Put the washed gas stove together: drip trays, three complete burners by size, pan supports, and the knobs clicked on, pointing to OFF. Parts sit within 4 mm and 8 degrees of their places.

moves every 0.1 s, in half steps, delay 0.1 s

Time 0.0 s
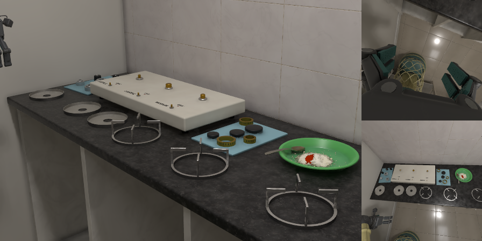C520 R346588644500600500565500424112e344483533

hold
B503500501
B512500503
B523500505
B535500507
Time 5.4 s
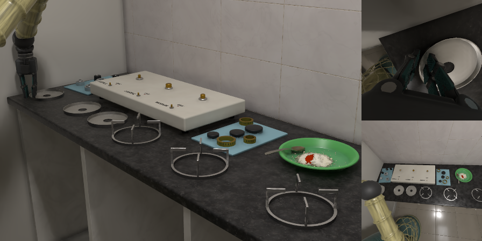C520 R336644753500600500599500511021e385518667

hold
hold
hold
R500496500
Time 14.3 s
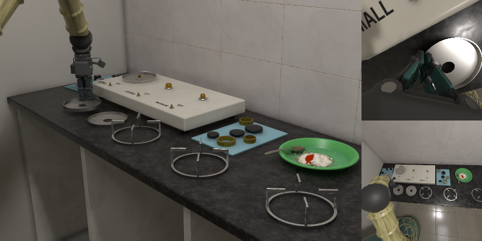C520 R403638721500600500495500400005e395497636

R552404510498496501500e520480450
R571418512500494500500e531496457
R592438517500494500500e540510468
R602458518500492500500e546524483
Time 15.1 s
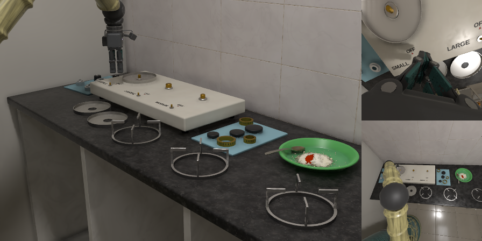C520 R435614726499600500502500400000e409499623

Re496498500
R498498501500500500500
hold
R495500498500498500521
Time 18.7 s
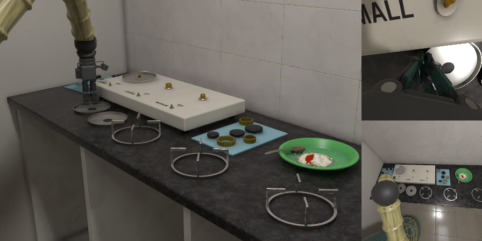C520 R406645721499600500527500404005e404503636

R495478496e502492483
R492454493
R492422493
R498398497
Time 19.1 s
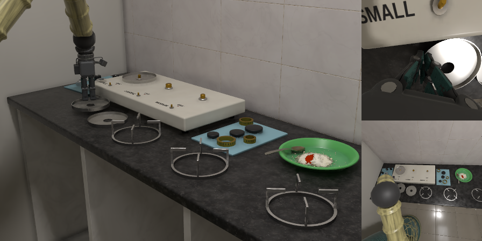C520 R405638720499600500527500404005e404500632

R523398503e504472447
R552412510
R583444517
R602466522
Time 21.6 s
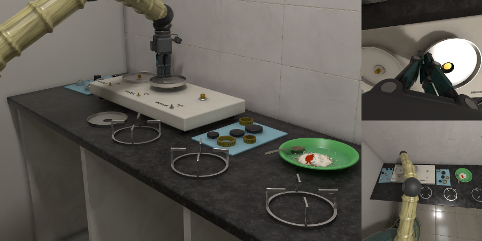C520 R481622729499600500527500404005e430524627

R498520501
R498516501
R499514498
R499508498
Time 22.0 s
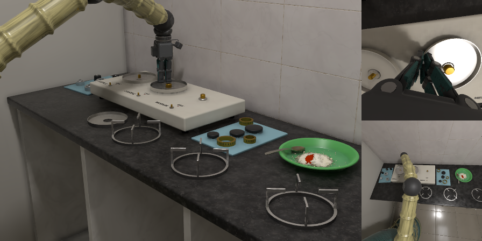C520 R481626729500600500528500404005e431526628

hold
hold
R500500500500500500513
hold
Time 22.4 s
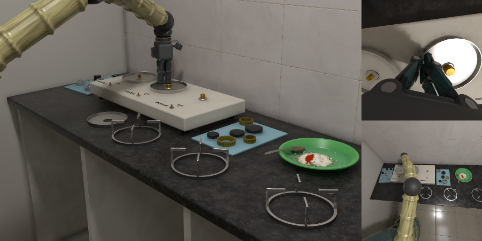C520 R481627729500600500528500404005e431527628

hold
hold
R498490501
R498470501
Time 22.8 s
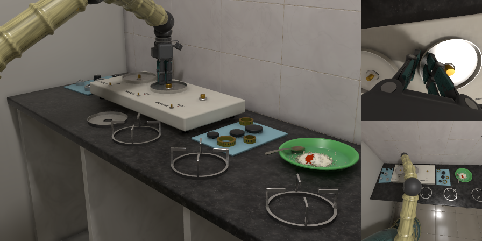C520 R481627729500600500528500404019e431527628

R480454486500504500500
R452452460500510500503e484442452
R429464439500514500500e480430436
R418478429500516500500e473426432
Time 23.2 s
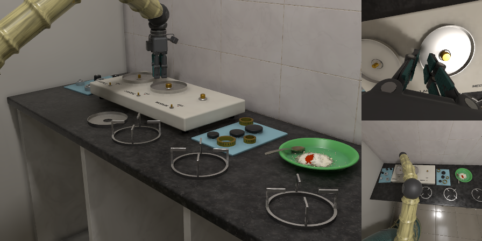C520 R475619723500600500523500403022e429519623

R415492427498516501500e469430437
R412498426498516501500e466436441
R412504426499516503500e465444446
R412512426499518503500e463448452
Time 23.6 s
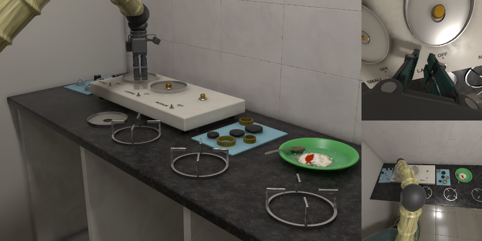C520 R457617708500600500511500401022e422504609

R413520428498518501500e465454458
R416526428498516501500
R424540435498514501500
R437562446498512501500
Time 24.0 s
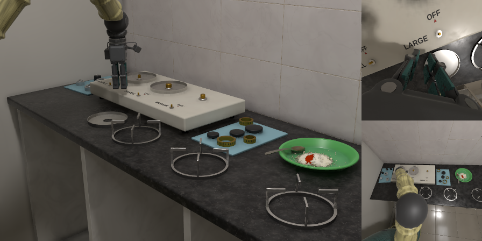C520 R441621695500600500500500400022e414494600

R458570466498508501500e496504518
R480562486
R496542498
R500518500
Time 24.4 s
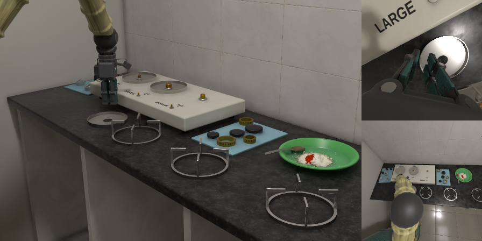C520 R431635687500600500494500400022e412493603

hold
hold
R500514500
R501530502
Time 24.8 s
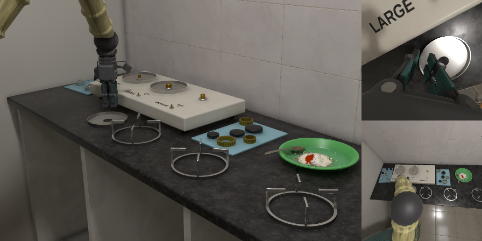C520 R431637687500600500494500400022e412494604

R501538502
R501534502
R498520501
hold
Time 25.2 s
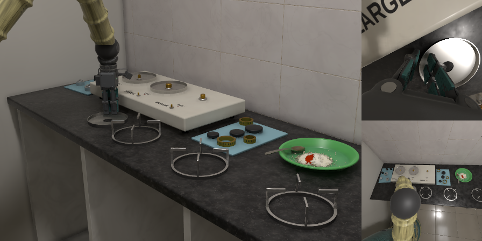C520 R432644687499600500494500400022e414496609

R500500500
hold
R500500500500500500478
hold
hold
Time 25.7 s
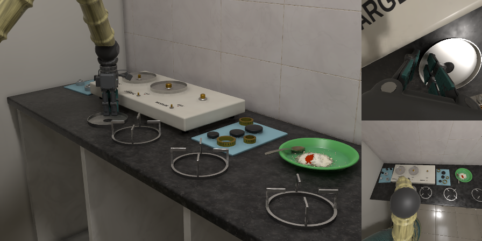C520 R432645687499600500494500400021e414497610

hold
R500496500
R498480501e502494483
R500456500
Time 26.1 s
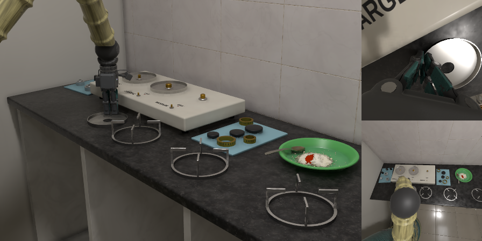C520 R432644687499600500494500400005e414497609

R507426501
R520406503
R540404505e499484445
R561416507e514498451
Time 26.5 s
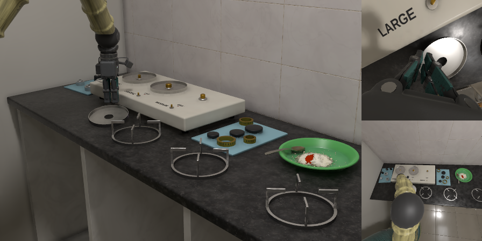C520 R433630687500600500494500400006e411492601

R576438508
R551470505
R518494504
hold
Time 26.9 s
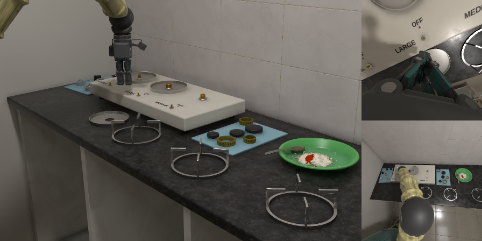C520 R446617688499600500494500400000e414492593

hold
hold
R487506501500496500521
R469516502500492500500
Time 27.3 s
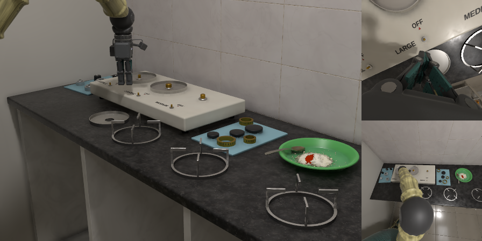C520 R446617688499600500494500400000e414492594

R445530501500488500500
R432542502502484499500
R438560501502486499500e496504530
R457570501500490500500e506516538
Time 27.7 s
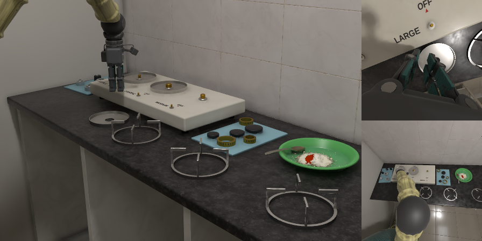C520 R436623689500600500503500400021e412492597

R479564500e511518535
R496544500e511516524
R499520498e506508510
Re502504503
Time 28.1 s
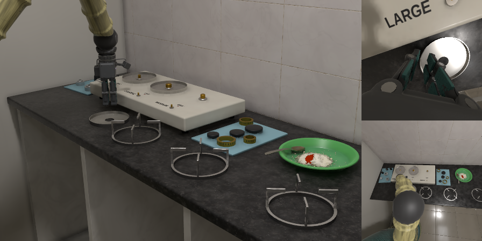C520 R431636689500600500507500400021e414495604

hold
hold
R498516501
R498532501
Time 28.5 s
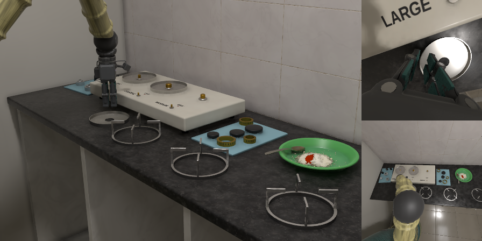C520 R431637689500600500507500400021e414495604

R500540500e510516522
R500536500e509516520
R500520500e505510513
R498506501e500502504
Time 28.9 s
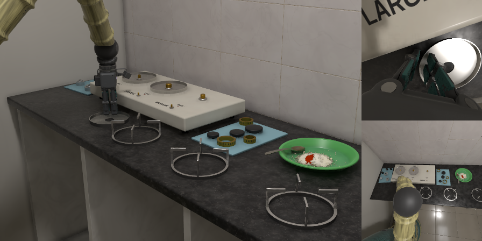C520 R431645689500600500507500400021e416498609

Re501502502
hold
R500502500500500500500
hold
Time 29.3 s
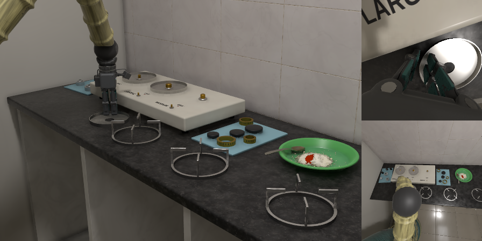C520 R431645689500600500507500400021e415498610

R500502500500500500479
hold
hold
hold
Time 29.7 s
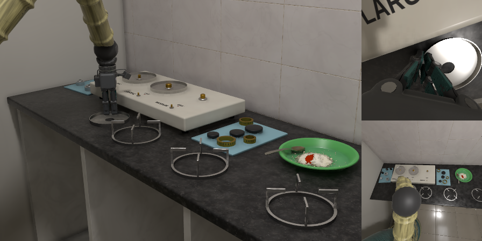C520 R431645689500600500507500400006e415498610

hold
hold
R498490501
R498470501
R500446500e494482465
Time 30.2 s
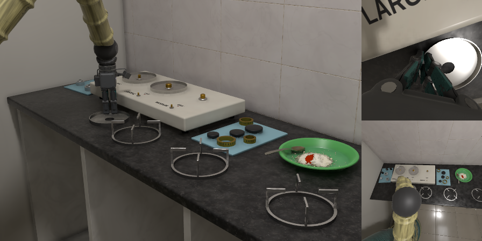C520 R430644689500600500507500400006e415498609

R502428499e492478454
R514422501
R534418504
R556420505
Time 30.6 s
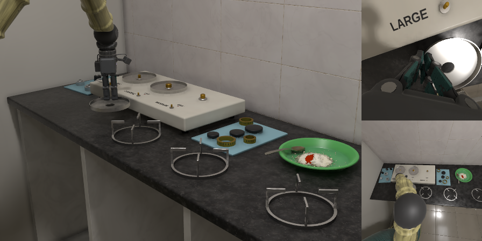C520 R433628689500600500507500400006e413493601

R577432507e520508463
R594450508e534522474
R606472509
R612488510
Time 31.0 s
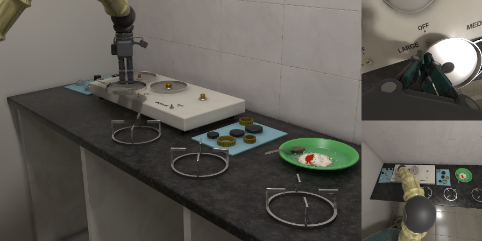C520 R451615690500600500507500400006e417494593

R610494511
R611496509e541542511
R613498509e542546513
R613500509e540548518
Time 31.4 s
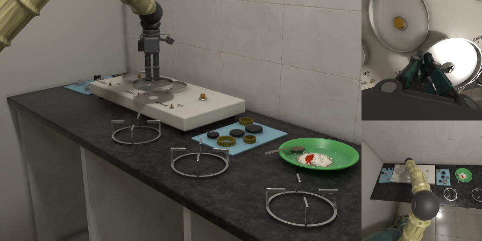C520 R475613692499600500507500400006e426503594

R612502510
R610508511
R610516511
R597520509
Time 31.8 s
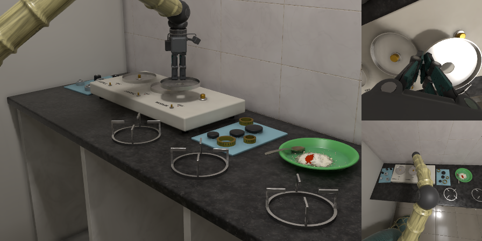C520 R499614693499600500507500400006e434514599

R571520508
R541512504
R514504504
hold
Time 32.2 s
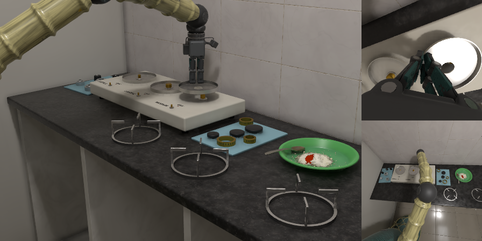C520 R513618694500600500507500400006e439524605

hold
hold
hold
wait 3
R508504491e509510488
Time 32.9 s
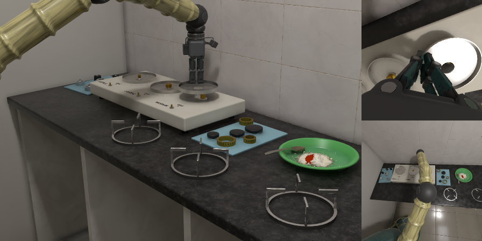C520 R513618694500600500507500400006e439524606

R518512478e513514483
R519522477
R511528487
R502526496
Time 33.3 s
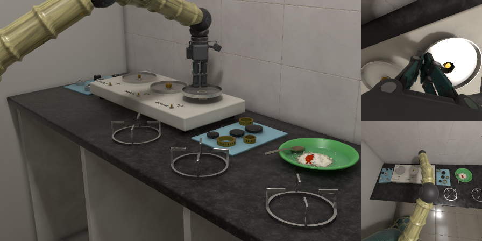C520 R516621691500600500507500400006e441527603

R499520498
R499516498
R500514500
R498508501
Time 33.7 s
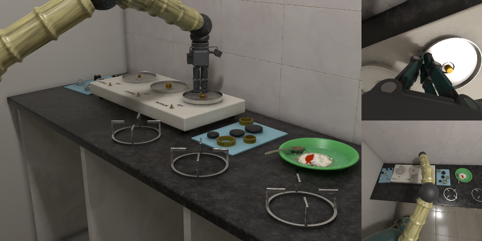C520 R516627690500600500507500400006e443528604

hold
hold
hold
R500500500500500500513
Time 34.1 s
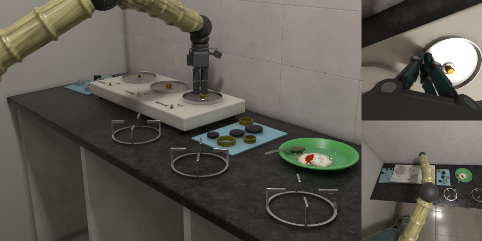C520 R516627690500600500507500400006e443529604

hold
hold
hold
R498496501
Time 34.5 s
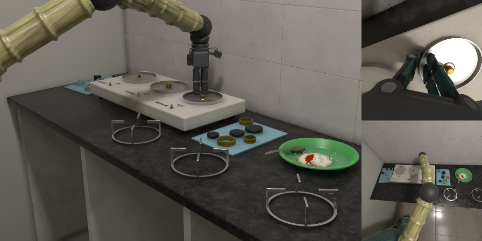C520 R516627690500600500507500400019e443529604

R498480501
R494460506500500500535
R469448522
R441450542e475466509
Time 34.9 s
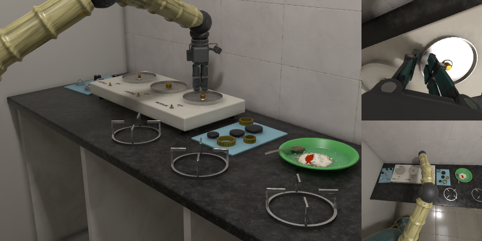C520 R515622691500600500507500400033e442527604

R422460558
R414476563500498500500
R412488564
R410492565e470478536
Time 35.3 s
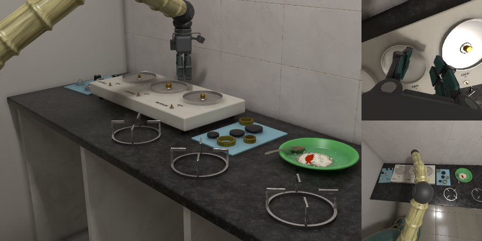C520 R499615703501600500508500400054e435519608

R410496567e471484537
R411498566e468484541
R410498565e467484544
R410498565e466486545
